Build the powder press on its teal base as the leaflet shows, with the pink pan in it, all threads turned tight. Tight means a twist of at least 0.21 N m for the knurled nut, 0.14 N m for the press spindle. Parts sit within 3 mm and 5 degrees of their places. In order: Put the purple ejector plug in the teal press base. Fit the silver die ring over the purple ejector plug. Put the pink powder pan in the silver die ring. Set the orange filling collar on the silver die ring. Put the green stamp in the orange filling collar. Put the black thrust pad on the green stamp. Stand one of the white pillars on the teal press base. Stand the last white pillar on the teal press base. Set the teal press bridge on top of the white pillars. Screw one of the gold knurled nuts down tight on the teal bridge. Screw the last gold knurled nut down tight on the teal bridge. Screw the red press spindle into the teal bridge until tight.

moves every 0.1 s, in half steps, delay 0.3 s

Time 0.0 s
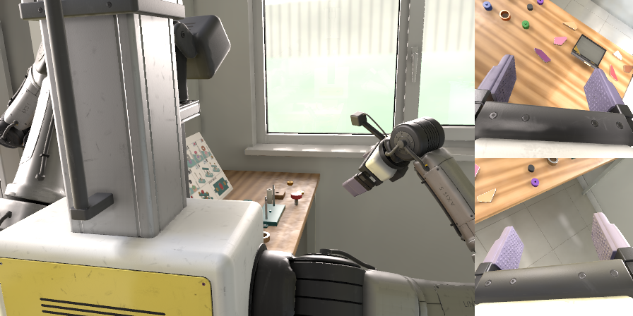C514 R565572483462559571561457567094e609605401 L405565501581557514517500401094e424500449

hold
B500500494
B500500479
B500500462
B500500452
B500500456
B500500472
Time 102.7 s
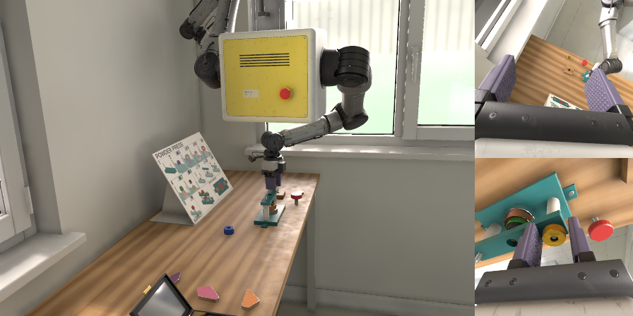C514 R527632645500600501539499592038e605566660 L485503727582557502502500400094e497438674

R500500500500378500500
R502500499498380500500e478464515
R500500500498380500500e493488504
R500500500500380500500e502504499
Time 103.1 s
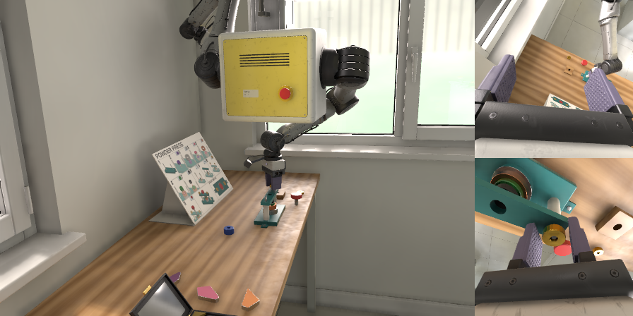C514 R527632646500600501453499588038e597552669 L485503727582557502502500400094e497438674

R500500500500380500500e502504499
R500500500500380500500e502500500
R500500500500380500500e498498501
R500500500500386500500e502504499
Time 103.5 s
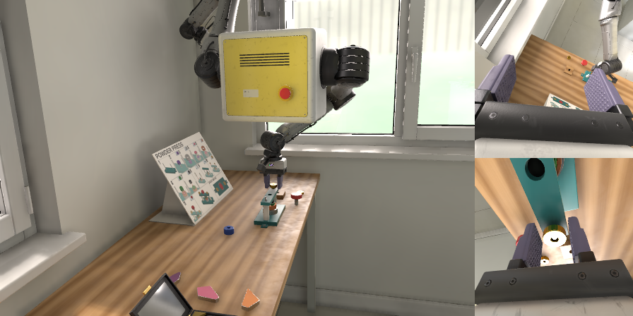C514 R527632645500600500403500523038e594547671 L485503727582557502502500400094e497438674

R500500500500412500500e510512494
R500500500500440500480e515522489
R500500500500470500500
R500500500
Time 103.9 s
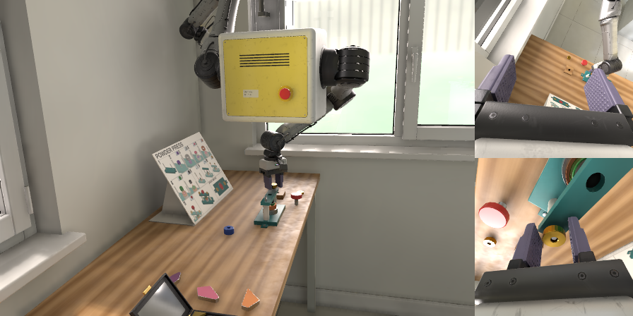C514 R527632645500600500417500445038e594547671 L485503727582557502502500400094e497438674

hold
R500500500500500500500
hold
hold
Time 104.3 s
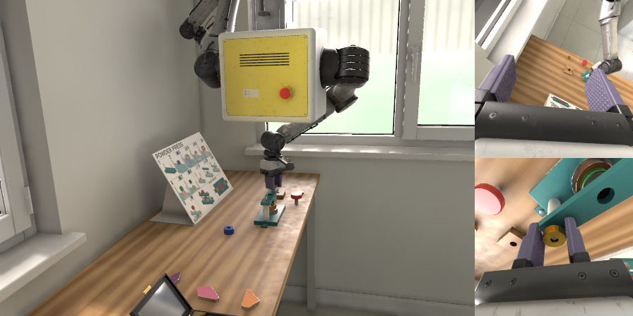C514 R527632645500600500429500430027e596550670 L485503727582557502502500400094e497438674

hold
R500500500500550500500e536560470
R500500500500600500500
R500500500500626500500
R500500500500626500500e533572448
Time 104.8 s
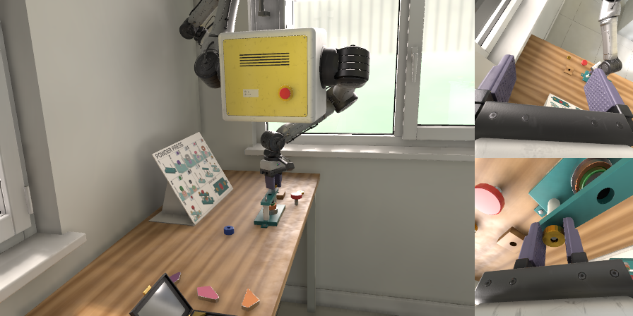C514 R527632645500600500427500431027e596550670 L485503727582557502502500400094e497438674

R500500500500624502500
R500500500500622502500e521556454
R502500500500622500500
R502500500500624500500
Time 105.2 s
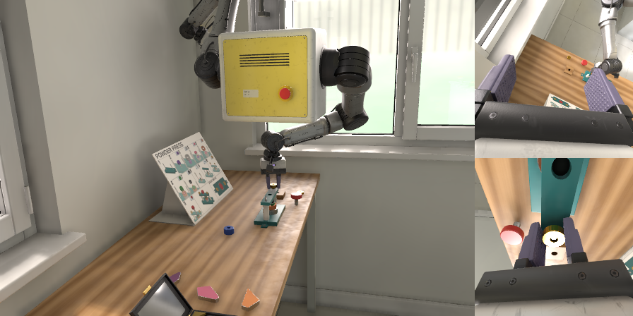C514 R527632645500600500401500511027e605566660 L485503727582557502502500400094e497438674

R502500500500626500500
R502500500500626500500
R502500500500626500500
R502500500500626500500
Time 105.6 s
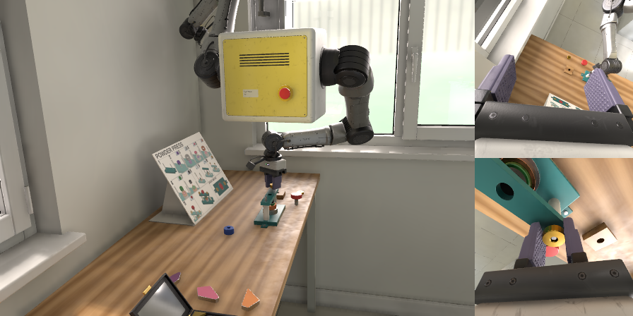C514 R527632645500600500444500583027e608578650 L485503727582557502502500400094e497438674

R502500500500626500500e488560421
R502500499500626500500
R502500499500624500500e488536448
R502500499500622500500e496512481
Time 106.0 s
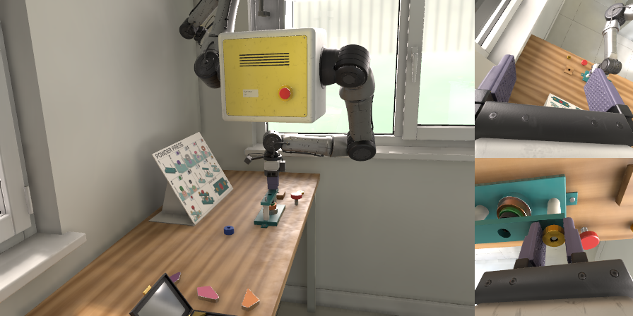C514 R527632646500600500530500595027e608590636 L485503727582557502502500400094e497438674

R502500499500620500500e500500498
R500500498500620500500e501498502
R500500498500620500500e503498505
R500500498500620500500e500500500
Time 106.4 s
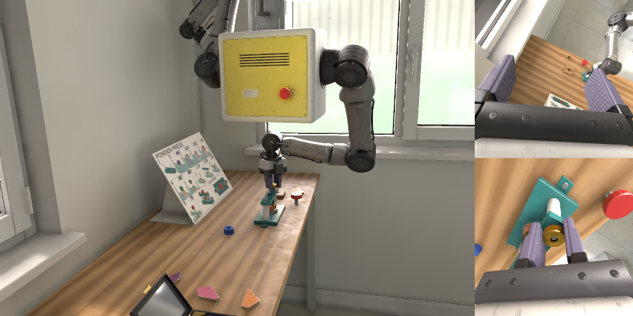C514 R527633646500600500593500538027e605598626 L485503727582557502502500400094e497438674

R500500498500618500500e499504496
R500500498500618500500e499504494
R500500498500604500500e497504493
R499500498500580500500e501498502
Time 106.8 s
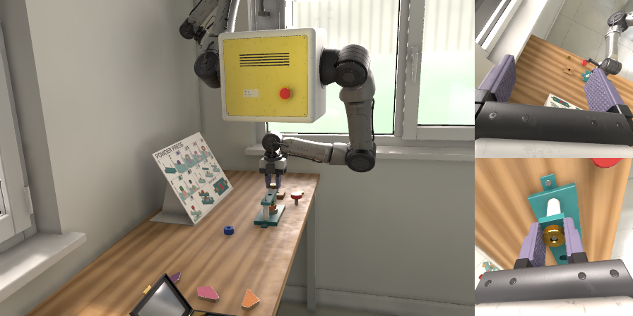C514 R527633646500600500590500455027e605598626 L485503727582557502502500400094e497438674

R499500498500548500511e504494509
R499500498500520500500
hold
hold
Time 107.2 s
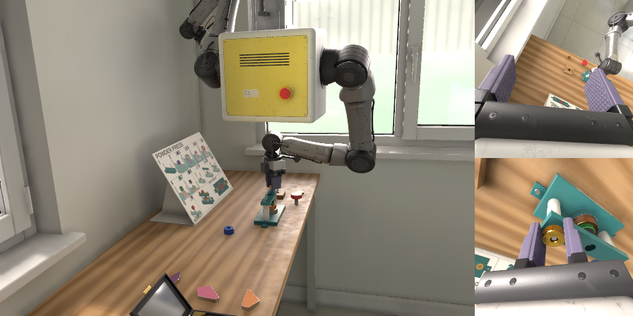C514 R527633646500600500543500410027e605598625 L485503727582557502502500400094e497438674

hold
hold
R500500502500474500500
R500500502500426500500
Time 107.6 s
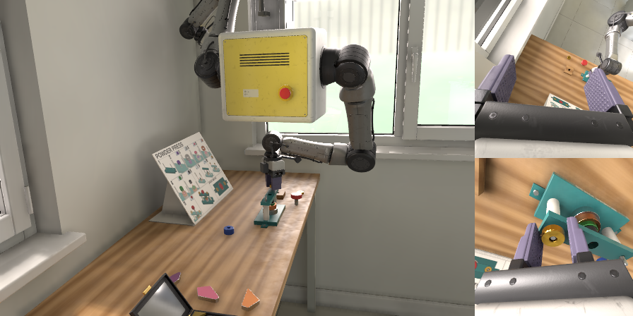C514 R527633645500600500539500408038e605598626 L485503727582557502502500400094e497438674

R501500502500388500500
R501500502500376500500
R500500500500376502500e511438577
R500498498500374502500
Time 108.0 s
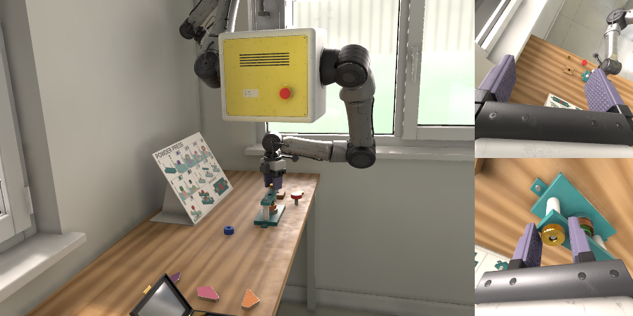C514 R527633645500600500567500426038e606595630 L485503727582557502502500400094e497438674

R502498500500374500500
R500500500500374500500
R498500500500376500500
R500500500500374500500
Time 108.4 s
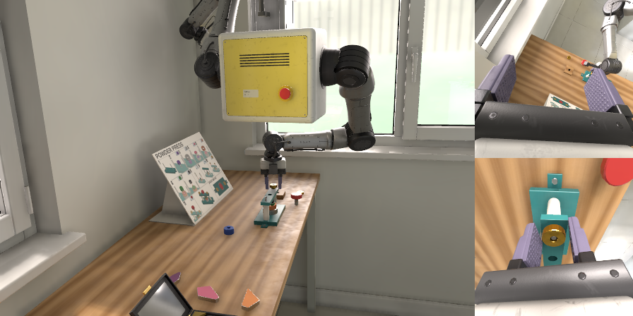C514 R527633646500600501600500506038e609583645 L485503727582557502502500400094e497438674

R502498500500374500500e474428556
R500498500500374500500
R500500500500374500500
R500500500498374500500
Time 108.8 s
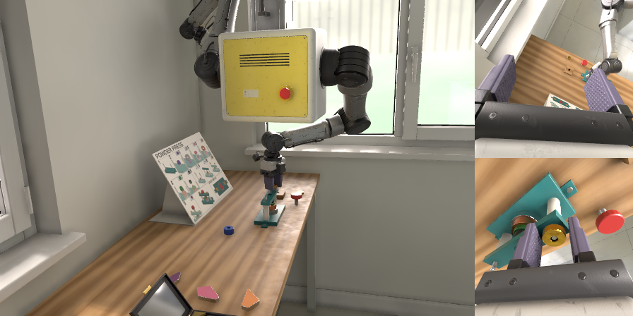C514 R527633645500600501558500581038e606570657 L486503727582557502502500400094e497438674

R500500500498376500500e458428539
R500498502500378500500e460436531
R500500500500380500500e475464517
R500500498500382500500e493490504
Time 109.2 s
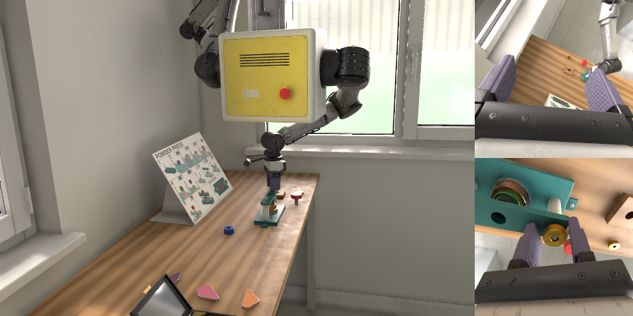C514 R527633645500600500473500596038e600556667 L485503727582557502502500400094e497438674

R500500498500380500500e500500500
R500500500500380500500e502504499
R500500502500380500500e502502499
R500500500500380500500e498500500
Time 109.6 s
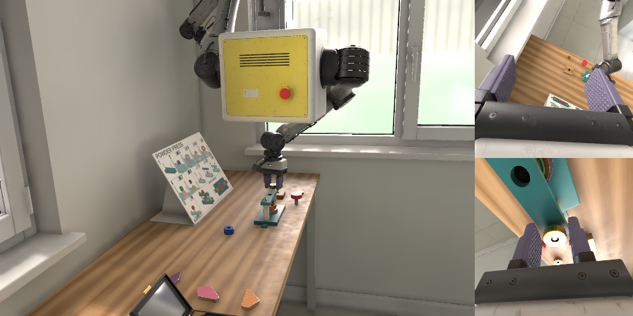C514 R527633645500600500410500543038e594547671 L485503727582557502502500400094e497438674

R500500500500386500500e500500500
R500500500500410500500e508514494
R500500500500440500480e515524489
R500500500500470500500
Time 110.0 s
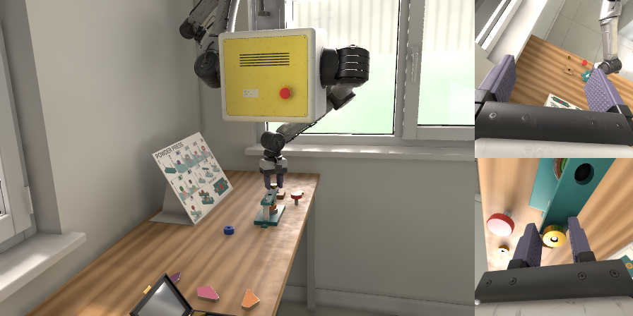C514 R527633646500600500408500461038e594547671 L485503727582557502502500400094e497438674

hold
hold
hold
hold
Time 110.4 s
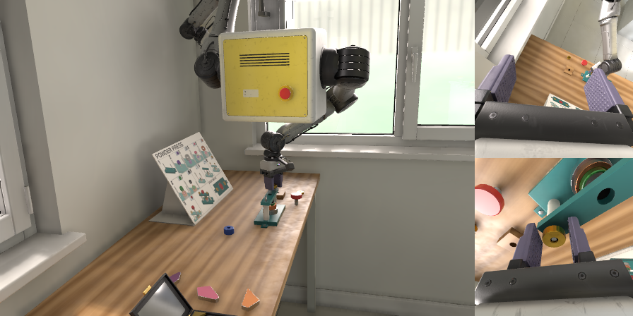C514 R527633645500600500429500430033e596550670 L485503727582557502502500400094e497438674

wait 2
R500500500500550500500e536558470
R500500500500600500500
R500500500500626500500e546588445
R500500500500626500500
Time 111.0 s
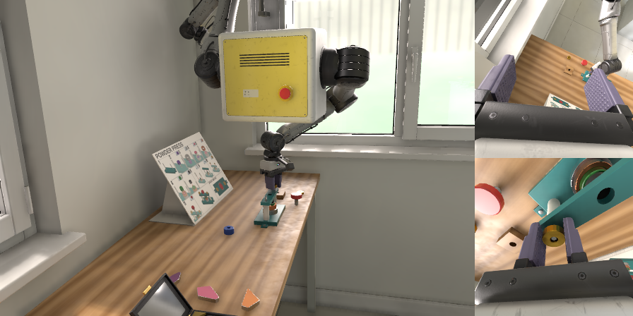C514 R527633646500600500429500430027e596550670 L485503727582557502502500400094e497438674

R500500500500624500500
R500500500500622500500e521556456
R500500500500622502500
R500500500500624502500
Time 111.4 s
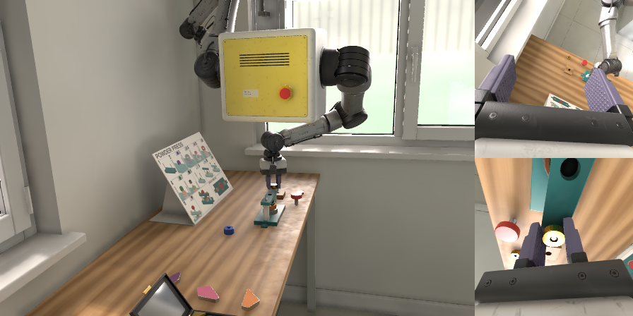C514 R527633646500600500400500500027e605566660 L485503727582557502502500400094e497438674

R500500500500626500500
R500500500500626500500
R500500500500626500500
R500500500500626500500
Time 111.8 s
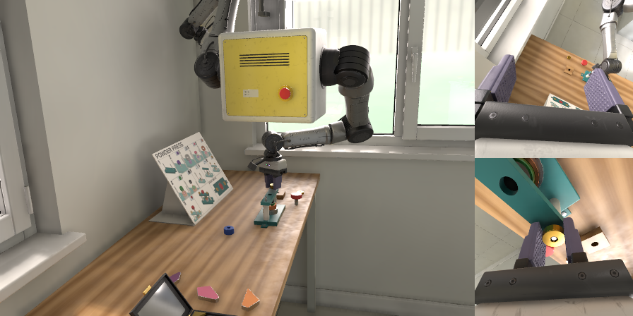C514 R527633646500600500436500577027e608578650 L485503727582557502502500400094e497438674

R500500500500624500500e488560421
R500500500500626500500
R500500498500624500500e487534450
R500500498500622500500e496510483
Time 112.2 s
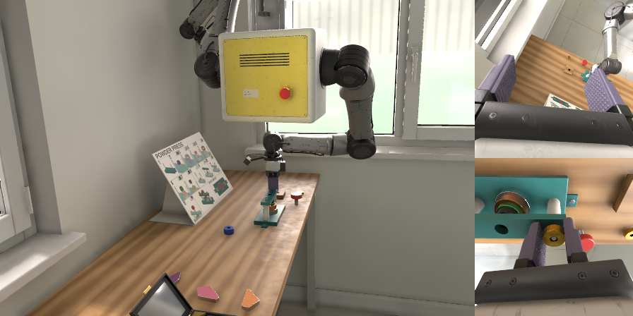C514 R527633646500600500519500598027e608590636 L485503727582557502502500400094e497438674

R500500498500618500500e502500500
R500500498500620500500e501498502
R500500498500620500500e502500500
R500500498500620500500e499502496
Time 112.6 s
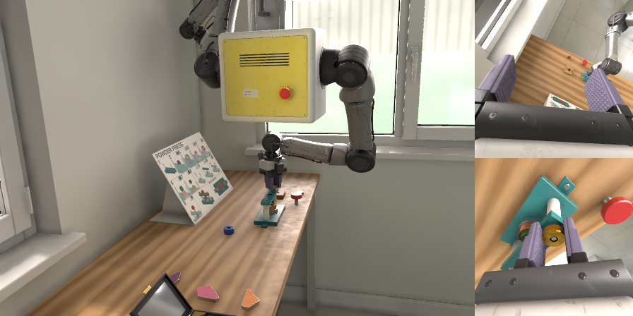C514 R527633646500600500588500548027e605598626 L485503727582557502502500400094e497438674

R500500498500620500500e499502496
R500500498500618500500e500502498
R500500498500604500500e499504496
R500500498500578500500e501498504
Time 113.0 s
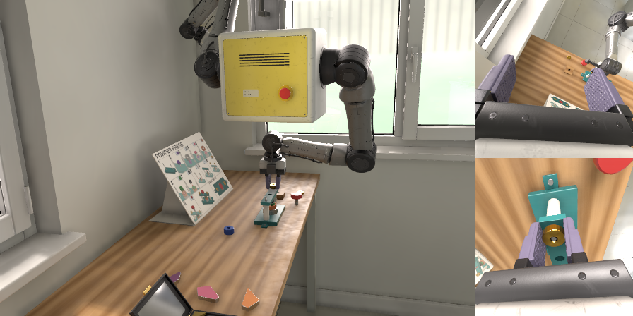C514 R527633646500600500594500465027e605598625 L485503727582557502502500400094e497438674

R500500500500548500511e504494509
hold
hold
R500500500500500500500
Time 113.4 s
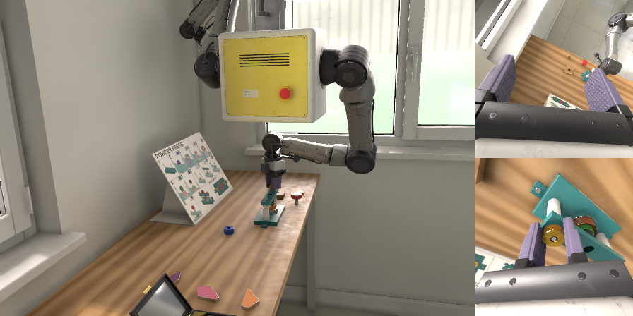C514 R527633646500600500547500412027e605598625 L485503727582557502502500400094e497438674

hold
hold
R500500500500474500500
R500500500500428500500
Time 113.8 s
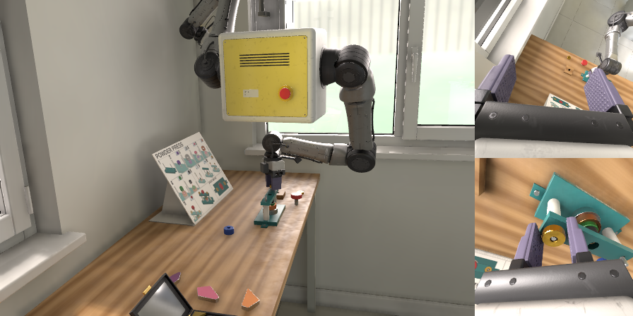C514 R527633646500600500539500408038e606598626 L485503727582557502502500400094e497438674

R500500500500392500500
R500500502500380500500e515442576
R500500500500380500500
R500498500500380500500
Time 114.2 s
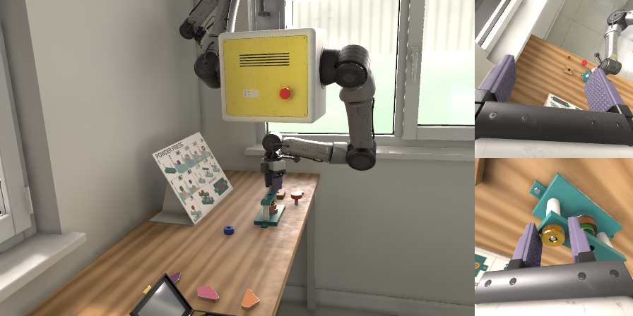C514 R527633645500600500558500418038e607596629 L485503727582557502502500400094e497438674

R500500498500380500500
R500500500500380500500
R500500500498380500500e489434563
R500498500498380500500
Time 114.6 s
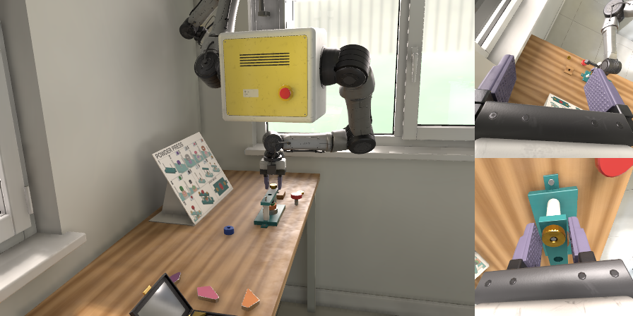C514 R527633646500600501600500490038e609584644 L486503727582557502502500400094e497438674

R500498500500380500500
R500498500500380500500
R500500500498380500500
R500500500498380500500e465430543
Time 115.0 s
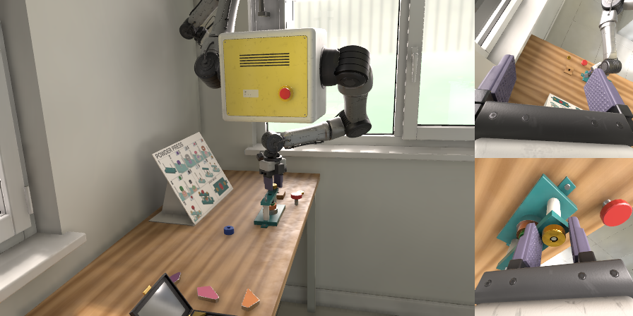C514 R527633646500600500573499569038e606571656 L485503727582557502502500400094e497438674

R500500500500380500500
R500500500500382500500e476458523
R500500500498384500500e487480511
R500500498498386500500e495490505
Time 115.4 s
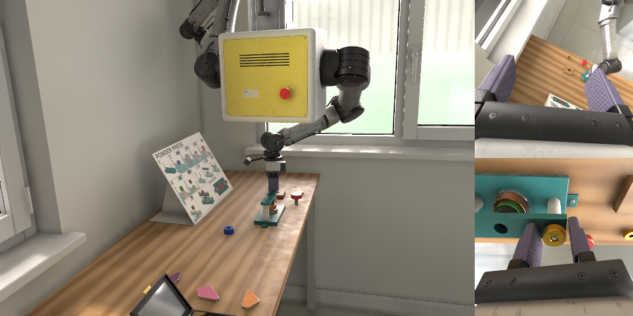C514 R527633645500600500496500600038e600558666 L485503727582557502502500400094e497438674

R500498500500384500500e497492503
R500500502500384500500e502502499
R500500500500384500500e505506497
R500500500500386500500e505506497
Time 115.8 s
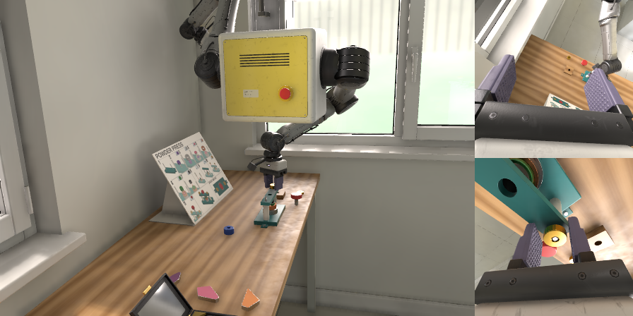C514 R527633645500600500424500565038e597551669 L485503727582557502502500400094e497438674

R500500500500386500500e502500500
R500500500500386500500e500498502
R500500500500388500500e502502499
R500500500500410500500e510514492
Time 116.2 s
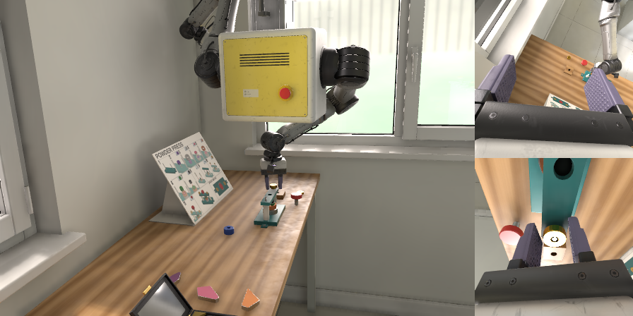C514 R527633645500600500401500488038e597552669 L485503727582557502502500400094e497438674

R500500500500438500471e513522489
R500500500500468500500
R500500500e505508495
hold
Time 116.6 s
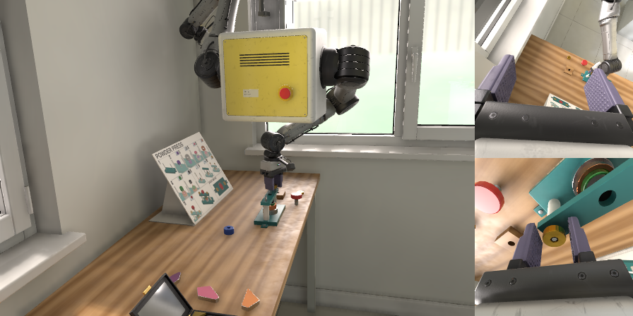C514 R527633646500600500435500424038e598552668 L485503727582557502502500400094e497438674

hold
hold
hold
hold
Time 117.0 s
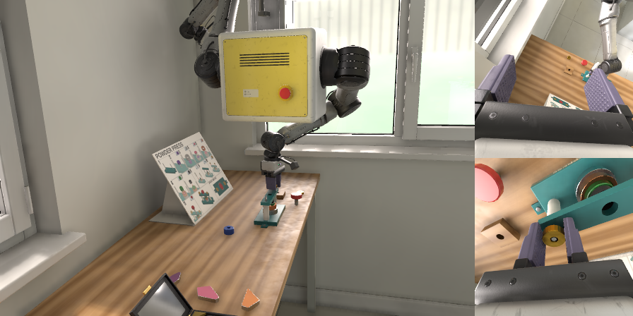C514 R527633646500600500447500415027e599555667 L485503727582557502502500400094e497438674

R500500500500548500500
R500500500500594500500
R500500500500618500500
R500500500500620500500
R500500500500622500500e527570449
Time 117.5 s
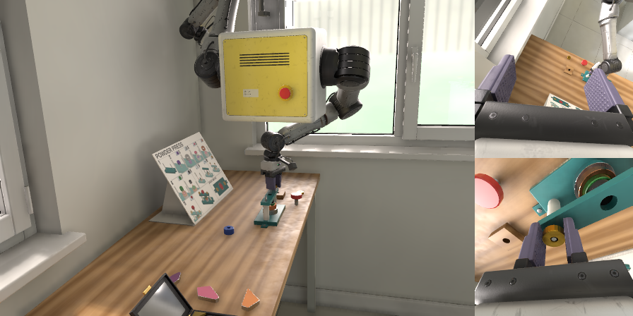C514 R527633645500600500430500429027e600556666 L485503727582557502502500400094e497438674

R500500500500622502500
R500500500500620502500
R500500500500620502500
R502500500500620500500
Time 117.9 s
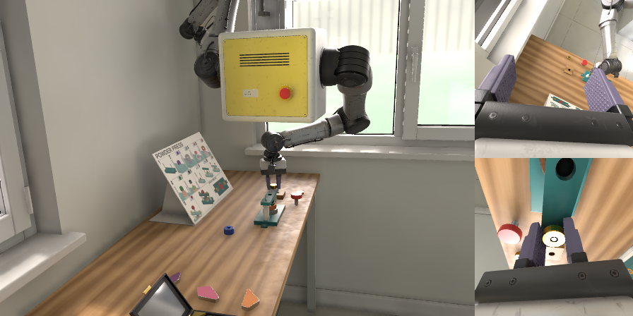C514 R527633645500600500400500506027e606569657 L485503727582557502502500400094e497438674

R502500500500622500500e504564431
R502500500500620500500
R502502500500620500500
R502502500500620500500e494538449
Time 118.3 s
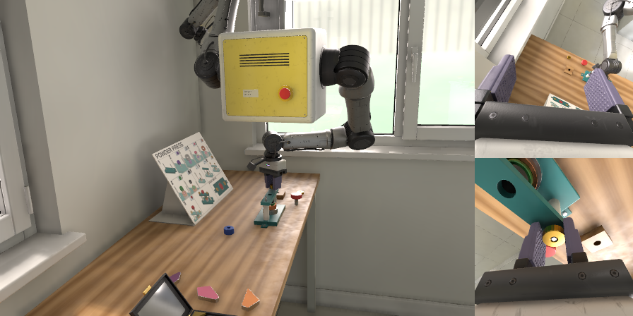C514 R527633645500600500439500579027e609582646 L485503727582557502502500400094e497438674

R502502500500622500500e496518474
R502502499500622500500e499504494
R502502499500620500500e502502499
R502502499500620500500e502502499
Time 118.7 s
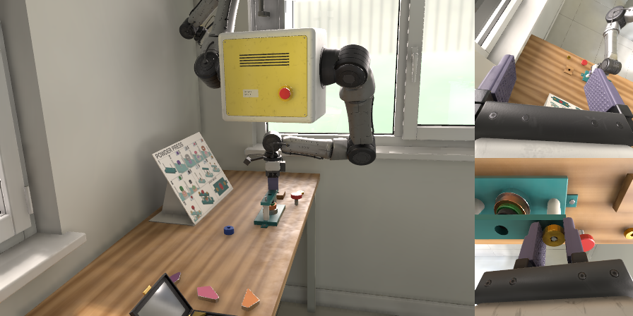C514 R527633646500600500520500598027e607593633 L485503727582557502502500400094e497438674

R502502499500620500500e500502498
R500502498500620500500e501498502
R500502498500622500500e501498502
R500502498500622500500e502498500
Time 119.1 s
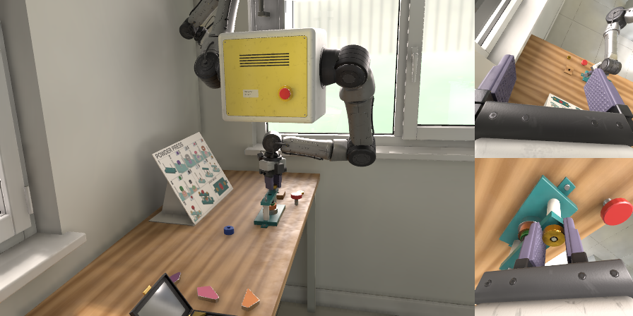C514 R527633646500600500587500549027e607594631 L485503727582557502502500400094e497438674

R500502498500622500500e500502498
R500502500500622500500e499504494
R502500500500616500500e499504494
R500500500500594500500e498506489
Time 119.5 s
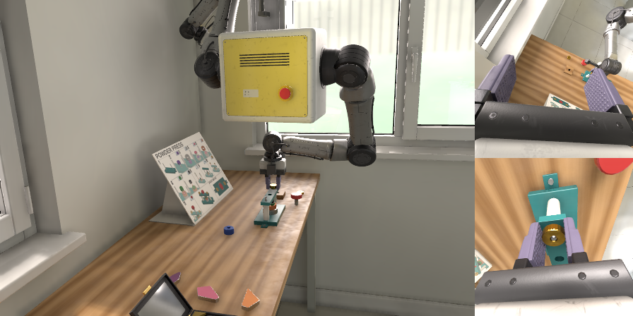C514 R527633645500600500594500466028e607594631 L485503727582557502502500400094e497438674

R500500500500566500500
R500500500500534500500
hold
R500500500500502500500
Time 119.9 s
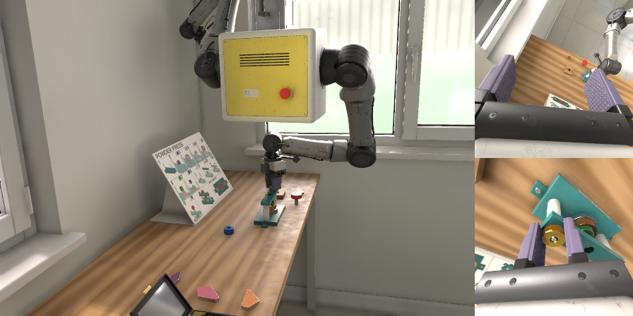C514 R527633646500600500548500412028e607595630 L485503727582557502502500400094e497438674

hold
R500500500500502500511
hold
hold
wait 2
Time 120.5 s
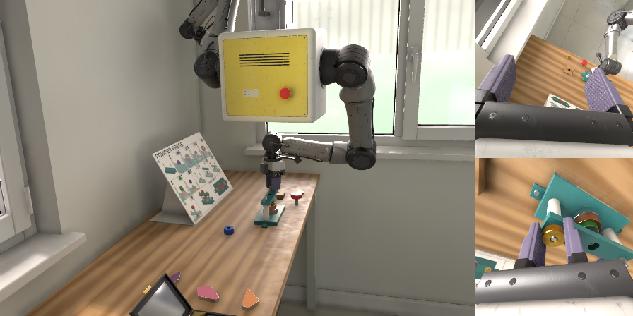C514 R527633646500600500539500408027e606596628 L485503727582557502502500400094e497438674

hold
R500496500500498500500
R502472500500496500500
R506446508500490500500e508478535
R520442527500472500500e529446569
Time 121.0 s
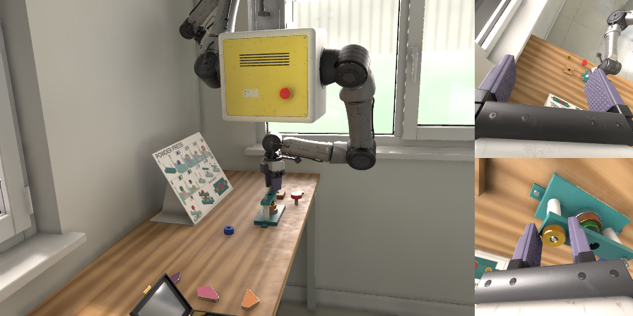C514 R527633646500600500539500408038e606596628 L485503727582557502502500400094e497438674

R538458548500452500504e548422583
R554488566500430500500e561416570
R562514574500414500507e562422552
R564532577498408500500
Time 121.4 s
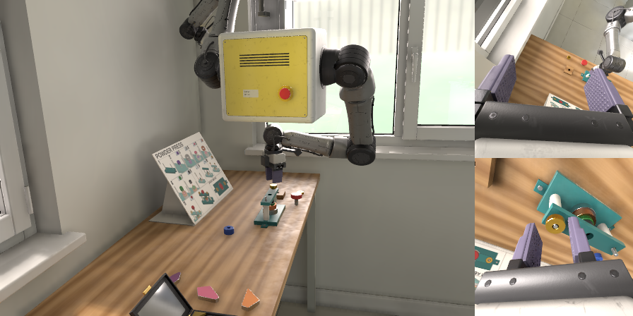C514 R528625647500600500547500412038e608591635 L485503727582557502502500400094e497438674

R562542576500406500505
R558550576500406500500
R557556571500406500500
R556562569500412500500
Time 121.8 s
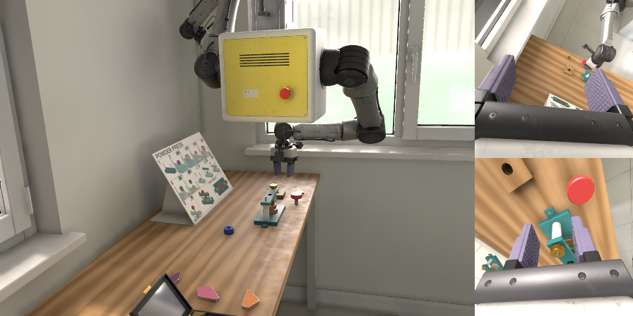C514 R541626662500600500587500450045e621575647 L485503727582557502502500400094e497438674

R553566564500420500500
R538560548500448500500
R523548532502476500500
R511528513501492502500
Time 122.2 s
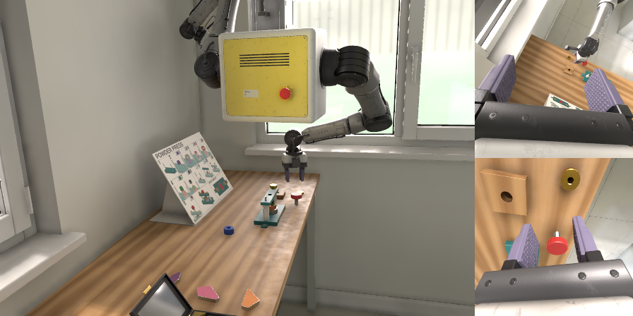C514 R553637677500600500599500513048e626566651 L485503727582557502502500400094e497438674

hold
R502500500500500500500
hold
R498502500500500500494
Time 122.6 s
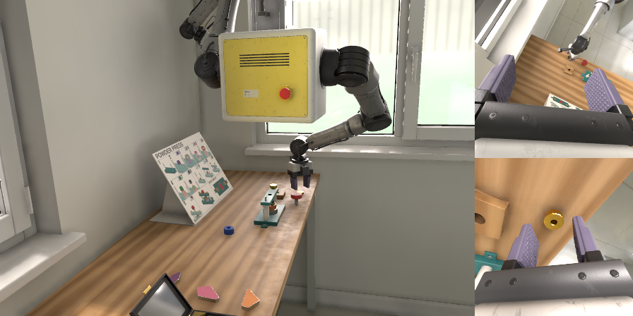C514 R558647684500600500593500537048e625567651 L485503727582557502502500400094e497438674

R498514500
R498526501500500498492e485508503
R498532501
R498530501
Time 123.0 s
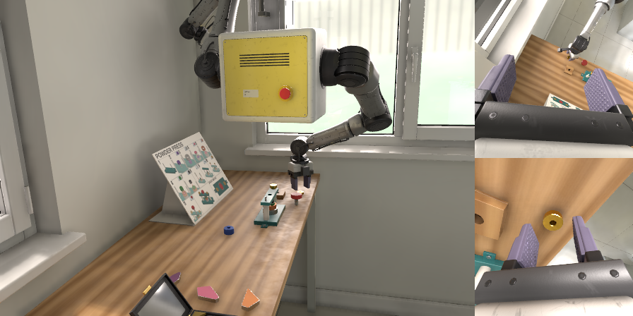C514 R559647684500600500593500537048e625567651 L485503727582557502502500400094e497438674

R500520500
R500508500
hold
R500500500500502500478
